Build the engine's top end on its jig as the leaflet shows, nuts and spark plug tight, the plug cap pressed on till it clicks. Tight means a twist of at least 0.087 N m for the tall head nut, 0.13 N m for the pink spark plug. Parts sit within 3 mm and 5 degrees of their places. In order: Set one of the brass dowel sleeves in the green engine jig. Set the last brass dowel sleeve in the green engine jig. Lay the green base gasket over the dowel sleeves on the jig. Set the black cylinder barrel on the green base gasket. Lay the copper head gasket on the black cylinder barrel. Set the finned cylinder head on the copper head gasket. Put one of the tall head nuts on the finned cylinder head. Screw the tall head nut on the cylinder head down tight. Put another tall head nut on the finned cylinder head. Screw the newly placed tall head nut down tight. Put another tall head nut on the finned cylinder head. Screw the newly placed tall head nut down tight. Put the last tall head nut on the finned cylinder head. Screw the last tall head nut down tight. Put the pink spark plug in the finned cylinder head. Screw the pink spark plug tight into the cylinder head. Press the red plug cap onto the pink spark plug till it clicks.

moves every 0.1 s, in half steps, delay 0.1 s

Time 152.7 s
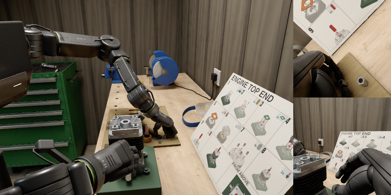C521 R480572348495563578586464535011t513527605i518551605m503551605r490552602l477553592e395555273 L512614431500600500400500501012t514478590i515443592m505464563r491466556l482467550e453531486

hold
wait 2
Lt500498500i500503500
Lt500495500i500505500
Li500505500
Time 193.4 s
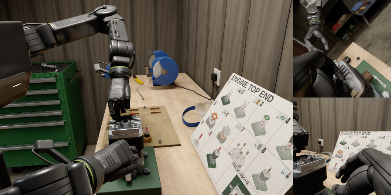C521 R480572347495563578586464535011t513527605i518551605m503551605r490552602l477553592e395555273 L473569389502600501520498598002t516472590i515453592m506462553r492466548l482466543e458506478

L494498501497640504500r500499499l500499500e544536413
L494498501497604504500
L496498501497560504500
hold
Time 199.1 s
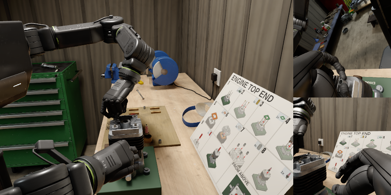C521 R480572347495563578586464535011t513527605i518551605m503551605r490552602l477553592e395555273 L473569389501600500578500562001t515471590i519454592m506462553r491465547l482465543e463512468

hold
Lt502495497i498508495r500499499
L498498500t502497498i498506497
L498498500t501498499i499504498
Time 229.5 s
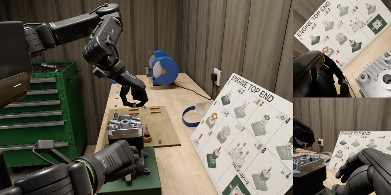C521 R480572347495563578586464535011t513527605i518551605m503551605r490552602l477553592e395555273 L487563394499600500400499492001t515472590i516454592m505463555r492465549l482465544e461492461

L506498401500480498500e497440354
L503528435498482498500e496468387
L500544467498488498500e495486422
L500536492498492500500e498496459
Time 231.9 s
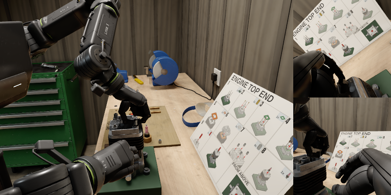C521 R480572347495562578586464535011t513527605i518551605m503551605r490552602l477553592e395555273 L488569378500600500402500479002t515472591i516454592m505463555r492465549l482465544e461486438

L500502500500584500500t501493497i501507496e499498567
L500502500500618500500t501492496i501508495m500500499r500499499
L500500502498630500500t501491496l500500499e499524608
L500500500500632502500m500500499e501542606
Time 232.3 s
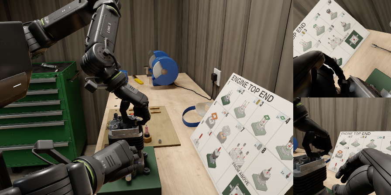C521 R480572347495563578586464535011t513527605i518551605m503551605r490552602l477553592e395555273 L489569378499600501405499532001t515472590i517454591m505463554r492464548l482465544e461486450

L498502502500632502500r500500499
L498500502498622500500
L500498498496612499500e504540544
L501498496494606499500e517596546
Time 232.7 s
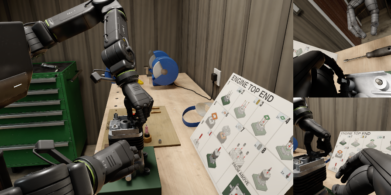C521 R480572347495562578586464535011t513527605i518551605m503551605r490552602l477553592e395555273 L489570377499600503450497586000t515470590i517453591m505463553r492464547l482465543e460490461

L500498498496610499500
L498498500496618501500
L498500500496626501500
L496500499495632503500e526586442
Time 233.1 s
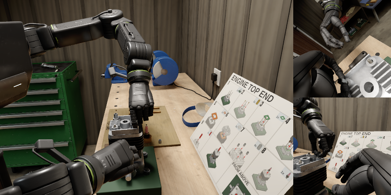C521 R480572347495563578586464535011t513527605i518551605m503551605r490552602l477553592e395555273 L489570377500600502512498599000t516471590i517453591m505463553r492464547l482465543e464510465

L494500499497634504500e523552415
L494498501497622504500e519522406
L496498501498582502500
L496498501498542502500
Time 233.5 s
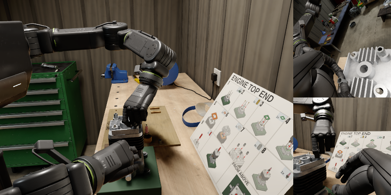C521 R480572347495562578586464535011t513527605i518551605m503551605r490552602l477553592e395555273 L488570376500600500572500569000t516471590i517453591m505463553r492464547l482465543e468516452

L498498502500514500500
L497498504
hold
Lt501494497m500499499
L498498502500498500500t500497499i500504498m500500499
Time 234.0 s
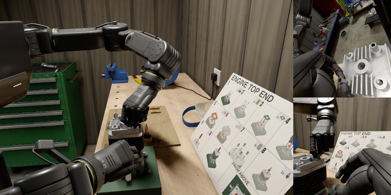C521 R480572347495562578586464535011t513527605i518551605m503551605r490552602l477553592e395555273 L488570376500600500576500565000t516471590i517453592m505463553r492464547l482465543e468516450

L498498502500496500500t500501500i500499500m500501500
L500498502500480500500m500501501
L500500502500458500500t500501500i500498500e496492530
L501500504500424500500t500502500i500498500
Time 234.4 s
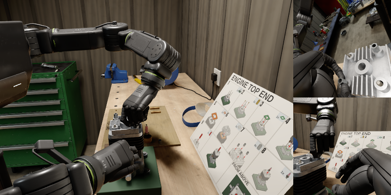C521 R480572347495562578586464535011t513527605i518551605m503551605r490552602l477553592e395555273 L488569376500600500572500569002t516472591i517452592m505463553r492464547l482465543e468516453

L501500504500392498500t500503500i500497500e480460578
L501498506500372498500
L499496504498362498500t500501500i500498500e473402545
L497496504496372499500t500499500i499498500m500500504r500501504l500502502
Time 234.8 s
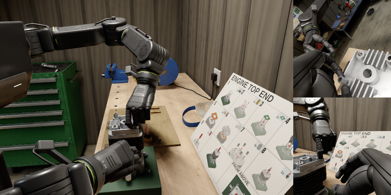C521 R480572348495562578586464535011t513527605i518551605m503551605r490552602l477553592e395555273 L489570377500600502521498598007t516475590i517449592m505463554r492464547l482465543e464507464

L498496502496390499500t499499500m500500505r500501503l500501504e468358465
L497496504496408499500i498499500m500501506r500501506l500501503e470376447
L495498505500412502500m500500505r500501504l500500502e483432462
L495498505500396502500r500501504l500500501e505508493
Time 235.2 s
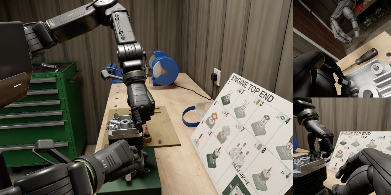C521 R480572347495562578586464535011t513527605i518551605m503551605r490552602l477553592e395555273 L489570377500600501459499591006t515475591i515447592m505464560r492466552l482467546e459487458

L499498506498376498500l500500501
L503494505499360496500l500500501
L501494504499354494500l500500501e517506414
L498496502501352496500l501500501e508484381
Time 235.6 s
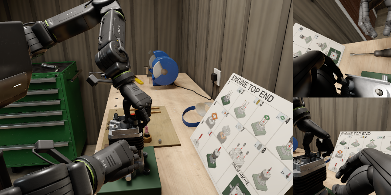C521 R480572348495563578586464535011t513527605i518551605m503551605r490552602l477553592e395555273 L489570378498600500410498544007t515474591i515447592m505464562r492466555l482467548e462491454

L494498501503354496500l501500502e492464358
L494498501502354498500e473452342
L493496503504364499500e462456352
L495496503502404498500
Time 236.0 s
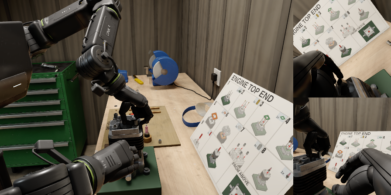C521 R480572347495562578586464535011t513527605i518551605m503551605r490552602l477553592e395555273 L488570378499600499407498463007t514475591i515447592m505464562r492466555l482467549e460484431

L496496501502448498500
hold
hold
hold
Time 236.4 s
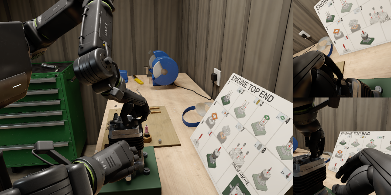C521 R480572347495562578586464535011t513527605i518551605m503551605r490552602l477553592e395555273 L488570378500600500424500436007t514475591i515447592m505464562r492466555l482467550e458483424

hold
hold
L497498504500502500500t500497500i501504500m500500501
L497498505500504500500t500496500i501505500
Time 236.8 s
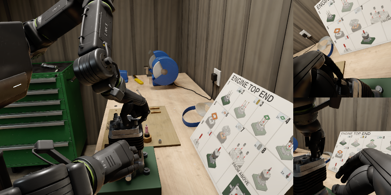C521 R480572347495562578586464535011t513527605i518551605m503551605r490552602l477553592e395555273 L488570378500600500424500436007t515474591i515447592m505464562r492466555l482467550e458483424

L497498505500506500500t500498500i501505500
L497498505500510500500t500502500i500505500
L499498504500526500500i500505500
L499498504500546500500e499486526
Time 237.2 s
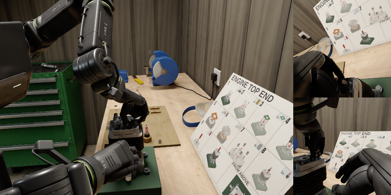C521 R480572347495562578586464535011t513527605i518551605m503551605r490552602l477553592e395555273 L488569378500600500421500439003t515474591i515453592m505464562r492466555l482467550e458482425

L500498502500582500500t500496498i501503498m500500499e506492560
L500498502500612500500t500492497i501505496m500500498r500500498l500500498e522518604
L500498500498634502500t501490496i502507495m500500497
L500498500498642502500m500500497r500500497
